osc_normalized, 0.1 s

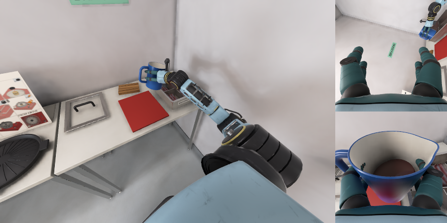R 635 -411 200, 95 -9 -30, -18 -95 -27, 103, tips 18 -60 132, 19 60 132, -19 58 133, -19 -57 132. L 412 202 455, 42 -88 22, -9 -28 -95, 112, tips 19 66 131, 19 -66 131, -19 -66 131, -19 66 131. Base. Camera 115 -54 535, 52 -45 -72, -65 -76 0

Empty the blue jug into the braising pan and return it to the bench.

[-0.001, 0.000, 0.010, 0.046, -0.007, 0.004, -0.59, 0.000, 0.000, 0.000, 0.000, 0.000, 0.000, 0.000, 0.000, 0.000, 0.000, 0.000, 0.000, 0.000, 0.000, 0.000, 0.000, 0.000, 0.000, -1.00, 0.000, 0.000, 0.000, 0.000, 0.000, 0.000, 0.000, 0.000, 0.000, 0.000, 0.000, 0.000, 0.000, 0.000, 0.000]
